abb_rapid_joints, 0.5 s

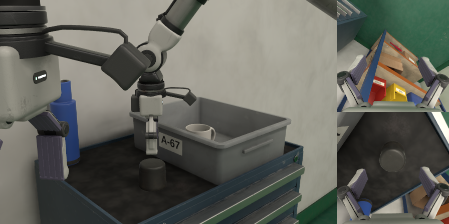R joints 131 12 94 -13 -37 -8, 584 -327 107, -1 -1 -100, -18 98 -1, 96. L joints 150 0 95 0 -55 0, 565 249 276, 0 0 -100, 0 100 0, 96. Torso joints 792. Camera 402 492 435, 16 -95 -28, -99 -17 0
T_ROB_R: MoveAbsJ [130.6,11.7,94.0,-13.4,-37.1,-8.3], vmax, fine, tool0;
T_ROB_R: g_MoveTo 96.0;
T_ROB_L: MoveAbsJ [149.7,0.0,95.0,-0.1,-54.6,0.1], vmax, fine, tool0;
T_ROB_L: g_MoveTo 96.0;
Set_torso [791.6];

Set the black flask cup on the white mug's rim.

T_ROB_R: MoveAbsJ [129.3,11.8,93.9,-12.7,-35.5,-8.9], vmax, fine, tool0;
T_ROB_L: MoveAbsJ [149.7,0.0,95.0,-0.1,-54.6,0.0], vmax, fine, tool0;
